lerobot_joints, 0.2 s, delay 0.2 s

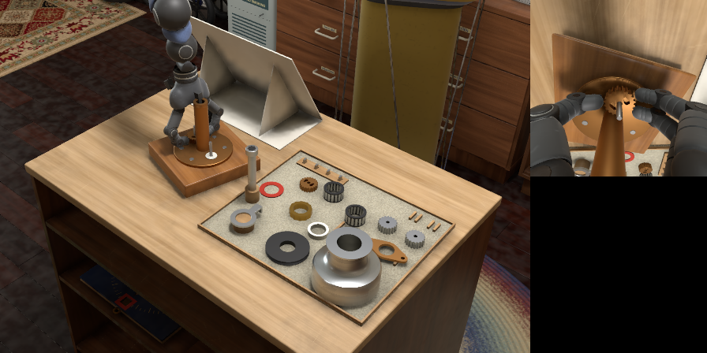R joints 93 72 -122 109 -57 -6 -22, 601 -518 55, 5 9 -99, -83 56 0, 45, tips 0 -35 158, 15 33 160, -15 33 160. Torso joints 836. Base. Camera 2101 -9 1175, -77 -16 -62, -21 98 0
{"j1.pos": 93.4, "j2.pos": 72.3, "j3.pos": -122.3, "j4.pos": 109.4, "j5.pos": -56.6, "j6.pos": -6.1, "j7.pos": -22.1, "grip.pos": 30, "thumb_x.pos": 0.0, "thumb_y.pos": -34.8, "thumb_z.pos": 158.5, "index_x.pos": 15.2, "index_y.pos": 33.2, "index_z.pos": 159.8, "middle_x.pos": -15.2, "middle_y.pos": 32.6, "middle_z.pos": 159.9, "t1.pos": 835.8, "forward.pos": 0.0, "left.pos": 0.0, "turn_left.pos": 0.0}

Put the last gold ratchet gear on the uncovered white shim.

{"j1.pos": 95.0, "j2.pos": 73.3, "j3.pos": -121.2, "j4.pos": 110.7, "j5.pos": -59.1, "j6.pos": -5.6, "j7.pos": -21.5, "grip.pos": 30, "thumb_x.pos": 0.0, "thumb_y.pos": -34.2, "thumb_z.pos": 158.6, "index_x.pos": 15.2, "index_y.pos": 33.9, "index_z.pos": 159.8, "middle_x.pos": -15.2, "middle_y.pos": 32.6, "middle_z.pos": 159.3, "t1.pos": 835.9, "forward.pos": 0.0, "left.pos": 0.0, "turn_left.pos": 0.0}
